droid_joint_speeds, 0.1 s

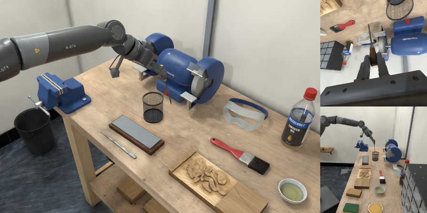R joints 2 34 -47 74 0 43 14, 638 -470 267, 22 -65 -73, 79 56 -26, 19. Camera -214 -467 847, 76 0 -66, 0 -100 0

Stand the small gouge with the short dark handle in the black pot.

[-0.47, -0.01, -0.24, 0.32, 0.17, -0.38, 0.80, 1.00]
